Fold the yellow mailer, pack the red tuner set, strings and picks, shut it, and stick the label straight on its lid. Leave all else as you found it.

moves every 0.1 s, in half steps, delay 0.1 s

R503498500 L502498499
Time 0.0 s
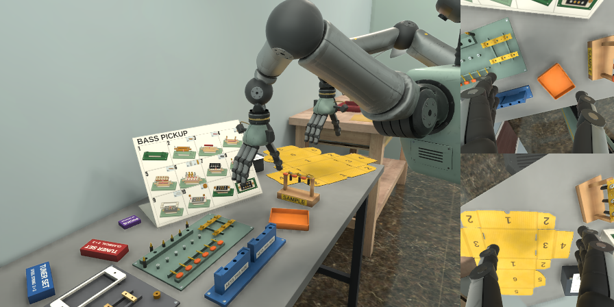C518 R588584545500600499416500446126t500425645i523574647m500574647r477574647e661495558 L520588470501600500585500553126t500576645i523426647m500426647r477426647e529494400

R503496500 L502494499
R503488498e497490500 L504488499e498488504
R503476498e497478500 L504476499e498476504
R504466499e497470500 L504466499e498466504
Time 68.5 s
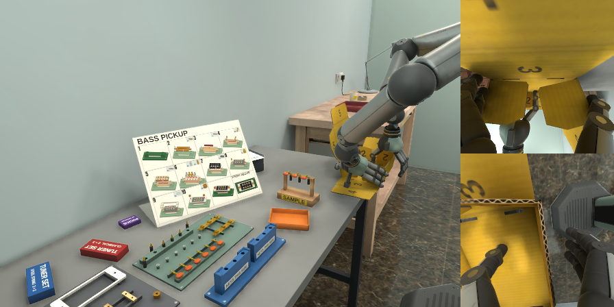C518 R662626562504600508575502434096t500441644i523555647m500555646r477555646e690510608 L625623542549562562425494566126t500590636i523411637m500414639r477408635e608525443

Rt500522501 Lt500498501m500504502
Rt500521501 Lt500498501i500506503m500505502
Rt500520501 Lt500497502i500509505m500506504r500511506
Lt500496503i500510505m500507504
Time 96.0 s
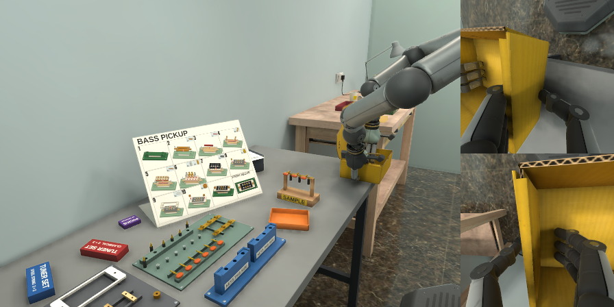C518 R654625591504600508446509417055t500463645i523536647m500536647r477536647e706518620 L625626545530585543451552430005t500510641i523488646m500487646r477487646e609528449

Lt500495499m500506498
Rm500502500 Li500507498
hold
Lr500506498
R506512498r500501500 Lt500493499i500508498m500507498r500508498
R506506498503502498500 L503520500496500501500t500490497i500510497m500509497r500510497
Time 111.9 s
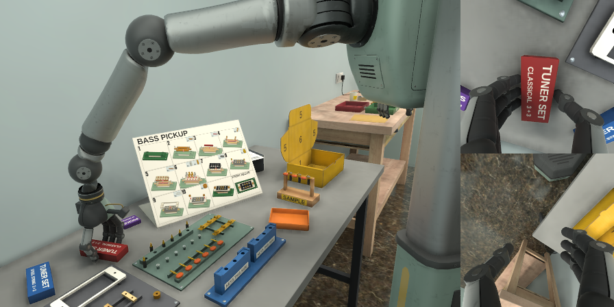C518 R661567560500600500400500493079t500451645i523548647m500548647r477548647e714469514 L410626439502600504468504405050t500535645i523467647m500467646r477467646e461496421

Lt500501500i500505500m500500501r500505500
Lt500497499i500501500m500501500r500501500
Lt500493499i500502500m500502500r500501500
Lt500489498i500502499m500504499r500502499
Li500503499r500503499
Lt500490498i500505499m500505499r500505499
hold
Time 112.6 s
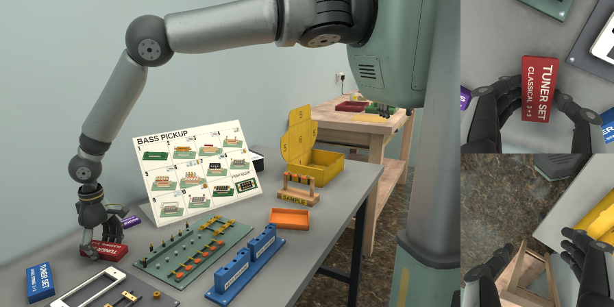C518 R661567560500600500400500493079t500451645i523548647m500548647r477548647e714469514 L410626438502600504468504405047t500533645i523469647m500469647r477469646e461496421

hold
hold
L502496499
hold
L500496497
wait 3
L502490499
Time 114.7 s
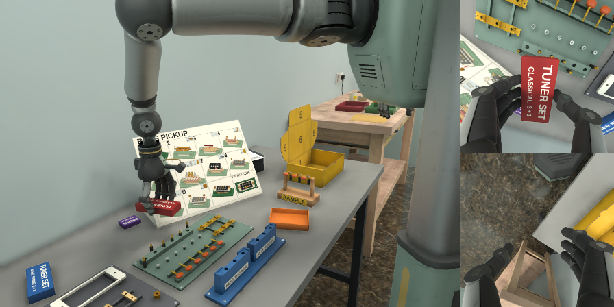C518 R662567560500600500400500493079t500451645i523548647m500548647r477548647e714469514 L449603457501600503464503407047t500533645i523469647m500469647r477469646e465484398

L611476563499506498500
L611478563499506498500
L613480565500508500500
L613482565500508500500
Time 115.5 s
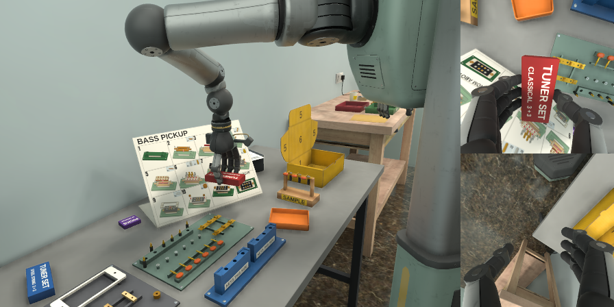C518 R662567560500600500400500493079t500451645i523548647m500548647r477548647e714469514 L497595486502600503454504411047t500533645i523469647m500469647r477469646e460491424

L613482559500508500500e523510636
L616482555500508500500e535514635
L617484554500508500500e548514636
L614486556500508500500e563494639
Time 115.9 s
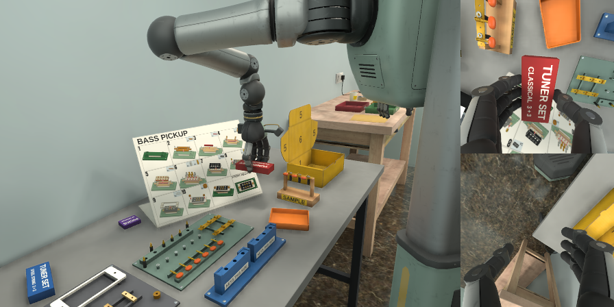C518 R662567560500600500400500493079t500451645i523548647m500548647r477548647e714468514 L521592499502600503449503414047t500533645i523469647m500469647r477469646e464494452

L610490561500508500500e576478637
L608494568500506500500e583486623
L607498571502506499500e591502607
L605502575502506499500e597508595
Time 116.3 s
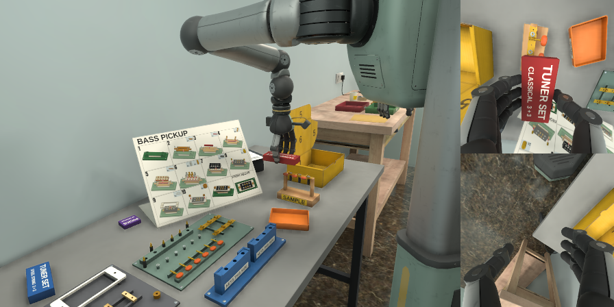C518 R662567560500600500400500493079t500451645i523548647m500548647r477548647e714469514 L545591514501600502444502417047t500533645i523469647m500469647r477469646e480492481

L601506580500506497500e602510584
L589508584499506498500e600510571
L578510585e595510557
L573516593502504499500e600512551
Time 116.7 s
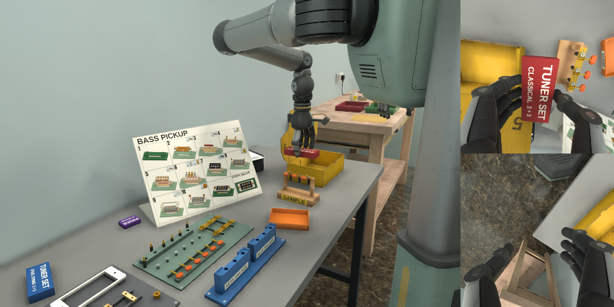C518 R662567560500600500400500493079t500451645i523548647m500548647r477548647e714469514 L566593532502600501441502419047t500533645i523469647m500469647r477469646e501493500

L568524599e605518543
L560528597502504499500e606518535
L553528588
L539522568503502500500
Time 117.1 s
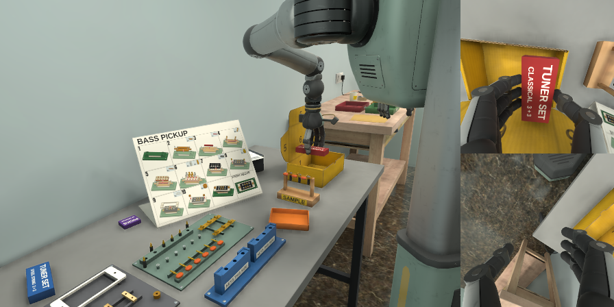C518 R662567560500600500400500493079t500451645i523548647m500548647r477548647e714469514 L581599554502600501439502421047t500533645i523469647m500469647r477469646e523496510

L524514544
L508506521
L498500504
hold
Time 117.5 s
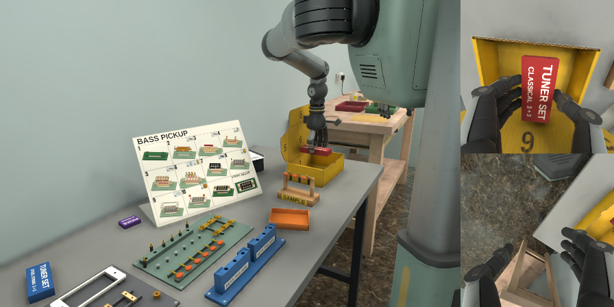C518 R662567560500600500400500493079t500451645i523548647m500548647r477548647e714469514 L586602562502600502438502421047t500533645i523469647m500469647r477469646e538499512

hold
hold
hold
L498498497
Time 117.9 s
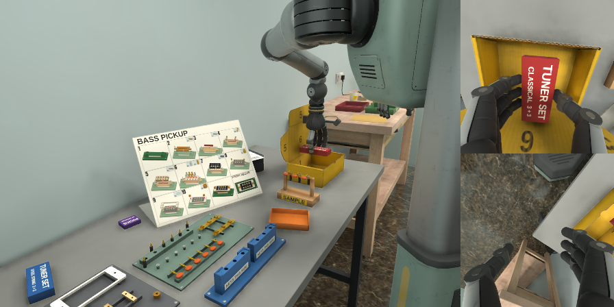C518 R662567560500600500400500493079t500451645i523548647m500548647r477548647e714469514 L586602563502600502438503421047t500533645i523469647m500469647r477469646e537499512

L497500495
hold
hold
hold
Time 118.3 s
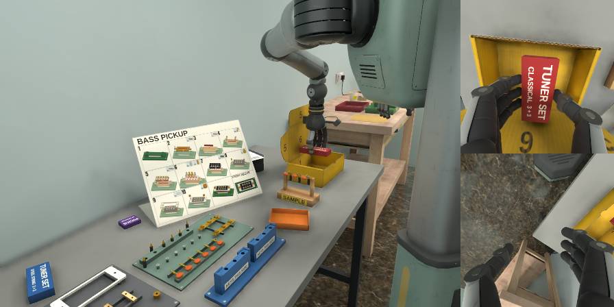C518 R662567560500600500400500493079t500451645i523548647m500548647r477548647e714469514 L585602562502600502438503421047t500533645i523469647m500469647r477469646e537499512

L503530505
L509562509
L508580504
L501582502
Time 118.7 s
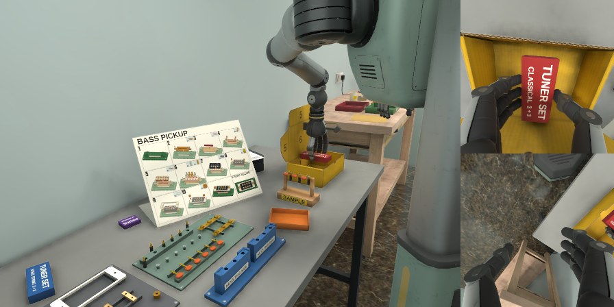C518 R662567560500600500400500493079t500451645i523548647m500548647r477548647e714469514 L587611564502600502438502421047t500533645i523469647m500469647r477469646e542504512

L499564498
L498540497
L498520497
L497512495
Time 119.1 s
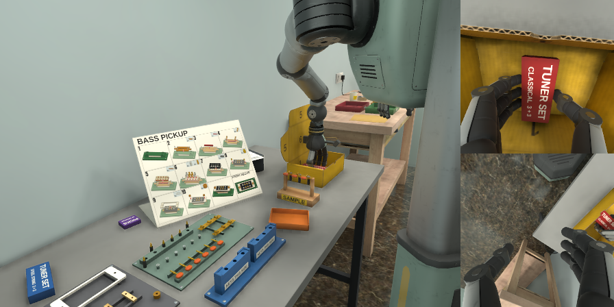C518 R662567560500600500400500493079t500451645i523548647m500548647r477548647e714469514 L587624564502600502438502421047t500533645i523469647m500469647r477469646e549513510

L498506497
Lt500493499i500504500m500504500r500504500
Lt500498500i500501500m500501500r500501500
L499494496t500501500i500499500m500499500r500499500
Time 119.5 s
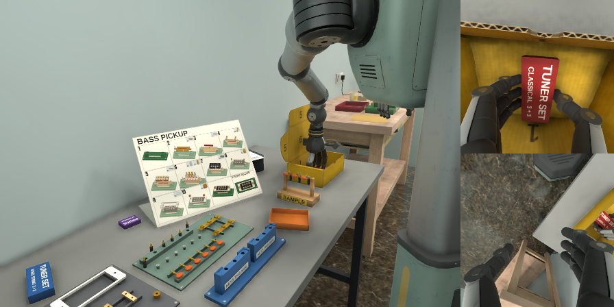C518 R662567560500600500400500493079t500451645i523548647m500548647r477548647e714469514 L587626564502600502438503421047t500533645i523469647m500469647r477469647e550515509

hold
Lt500501500i500499500m500499500r500499500
L498496497i500499500m500499500r500499500
Lt500503500i500497500m500497500r500497500
Lt500506500i500495500m500495500r500495500
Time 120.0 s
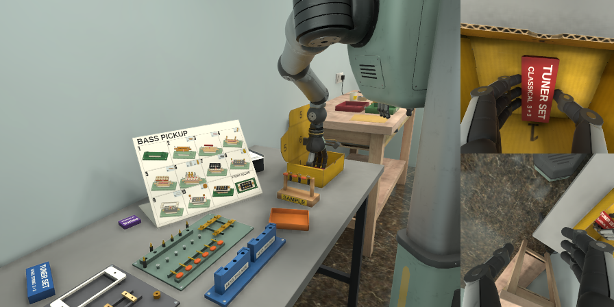C518 R662567560500600500400500493079t500451645i523548647m500548647r477548647e714469514 L587625564502600502438503421050t500535645i523467647m500467647r477467647e550515509

Lt500505500
Lt500503500
L497496495
hold
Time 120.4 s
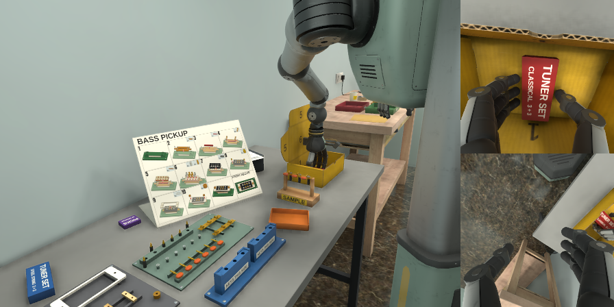C518 R662567560500600500400500493079t500451645i523548647m500548647r477548647e714469514 L587625564502600502438503421059t500539645i523463647m500463647r477463647e550514509

hold
hold
L499474496t500501500i500498500m500498500r500498500
L498444494e477462512
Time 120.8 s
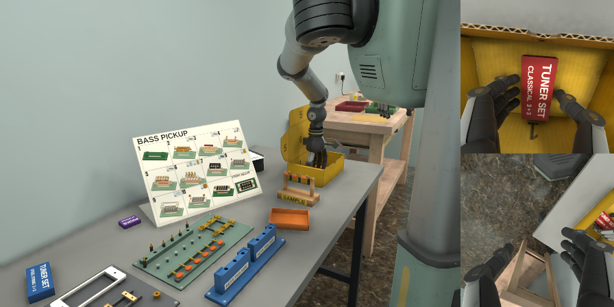C518 R662567560500600500400500493079t500451645i523548647m500548647r477548647e714469514 L587625564502600502438503421059t500539645i523463647m500463647r477463647e550514509

L490412490e454440515
L485396479t500501500
L473406463
L459428443500502500500t500502500i500499500m500499500r500499500
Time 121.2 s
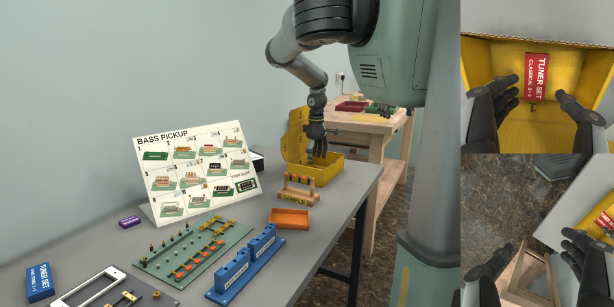C518 R662567560500600500400500493079t500451645i523548647m500548647r477548647e714469514 L585608562502600503438503421061t500540645i523461647m500461647r477461647e538503512

L441448421498506501500t500503500i500498500m500498500r500498500
L427460402497508500500e390470470
L420472392499510498500
L417480387500512500500t500501500
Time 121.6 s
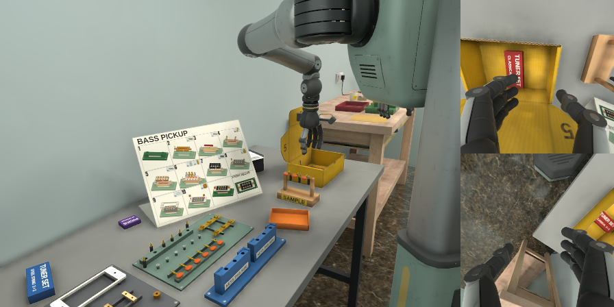C518 R662567560500600500400500493079t500451645i523548647m500548647r477548647e714469514 L574595547502600503435503424064t500542645i523460647m500460647r477460647e516495507

L419488393498512501500
L421492399497512500500t500502500i500498500m500498500r500498500
L421494404497514500500
L420496405498514501500m500498500r500498500e422488428
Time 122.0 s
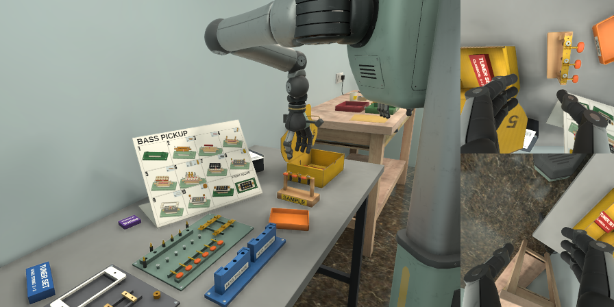C518 R662567560500600500400500493079t500451645i523548647m500548647r477548647e714469514 L556592524502600503429504430066t500543645i523459647m500459647r477459647e493492494

L420498405498516501500
L421500404500516500500
L422504401500518500500
L425508401498518501500t500502500i500498500m500498500r500498500
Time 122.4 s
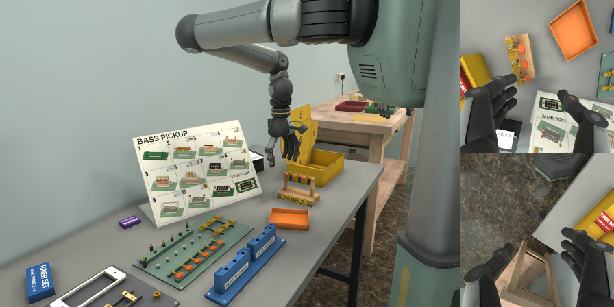C518 R662567560500600500400500493079t500451645i523548647m500548647r477548647e714469514 L539591503503600503421504439069t500544645i523458647m500458647r477458647e475491475

L426512400498520501500t500503500i500497500r500497500
L426514400500522500500m500498500
L428514399500522500500
L431512397498520501500
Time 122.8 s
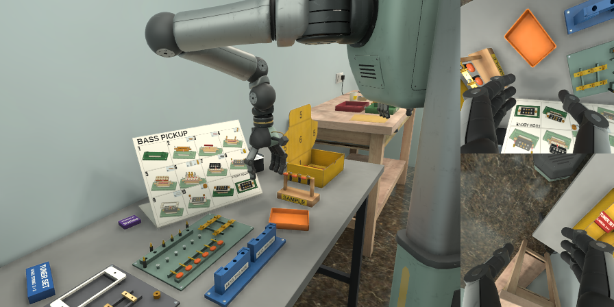C518 R662567560500600500400500493079t500451645i523548647m500548647r477548647e714469514 L523594482503600502413504451072t500546645i523456647m500456647r477456647e463492446

L433510393498520501500
L436508393500522500500t500502500i500498500m500498500r500498500
L442506391500522500500m500497500e536486324
L444504387500522500500
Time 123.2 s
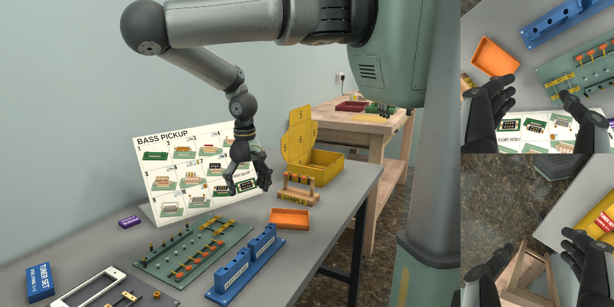C518 R662567560500600500400500493079t500451645i523548647m500548647r477548647e714469514 L508596459503600501406504465074t500547645i523455647m500455647r477455647e462490409

L447506388500520500500
L446506386500518500500
L447506385500518500500e590464382
L449506384500518500500t500502500i500498500m500499500r500498500e586460407
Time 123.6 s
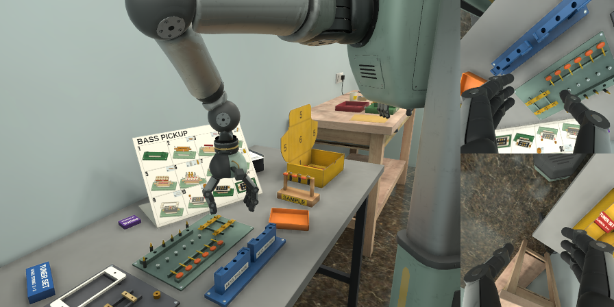C518 R662567560500600500400500493079t500451645i523548647m500548647r477548647e714469514 L496598435504600501402504479077t500548645i523454647m500453647r477453647e477483375

L453506383500516500500t500503500i500497500m500498500e562432449
L456508387500514500500r500498500e527406493
L457512388500512503500e507412517
L458516393500510503500e494432529
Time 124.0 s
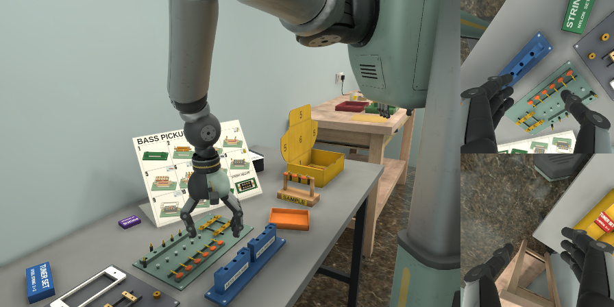C518 R662567560500600500400500493079t500451645i523548647m500548647r477548647e714469514 L486599409505600500401505491080t500550645i523451647m500452647r477452647e491469362

L461522390500510500500e494462519
L462528385500510500500e500494503
L466532391501508502500e505514489
L473532404501506502500e503524488
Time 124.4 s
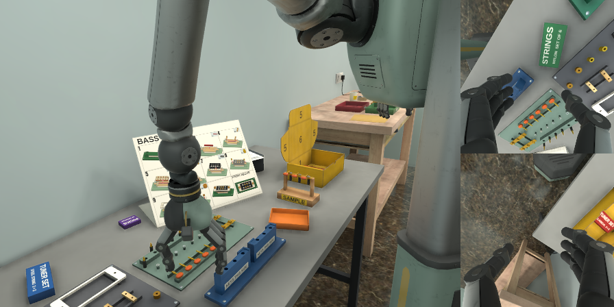C518 R661567560500600500400500493079t500451645i523548647m500548647r477548647e714469514 L477604385505600500400505499082t500551645i523451647m500451647r477452647e490461366

L480526428500504500500e500520493
L488518452500504500500e498516497
L494508477e499508498
Le502504496
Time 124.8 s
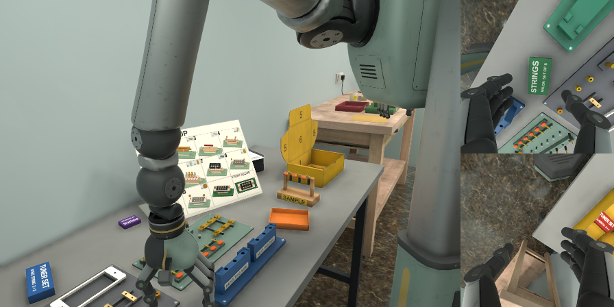C518 R662567560500600500400500493079t500451645i523548647m500548647r477548647e714469514 L472610369504600500400504503082t500551645i523451647m500451647r477452647e490465364

hold
L503498498
hold
hold
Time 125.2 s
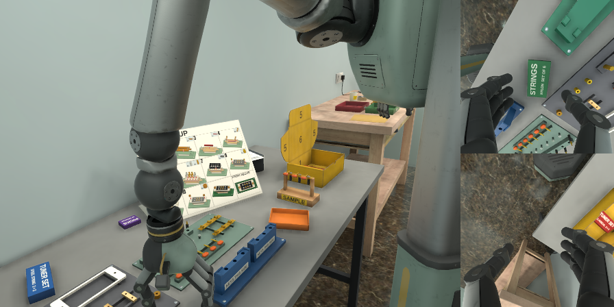C518 R662567560500600500400500493079t500451645i523548647m500548647r477548647e714469514 L472610368504600500400504503082t500551645i523451647m500451647r477452647e491465363

L503500500
L504500502
hold
L502500499
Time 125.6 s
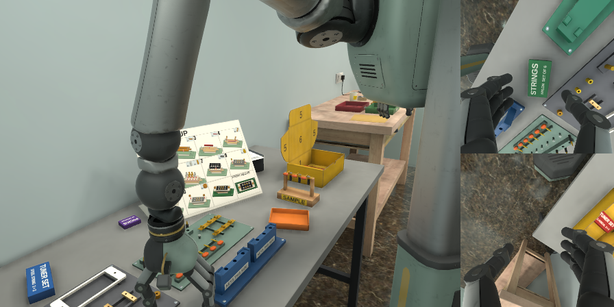C518 R662567560500600500400500493079t500451645i523548647m500548647r477548647e713469514 L472610369504600500400504503082t500551645i523451647m500451647r477452647e491465363

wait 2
L500526497t500496500i500502500m500503500r500503500
L498550494500498500500t500494500i500504500m500505500r500505500e513560473
L497556492e543582447
L503548493i500504500e550576450
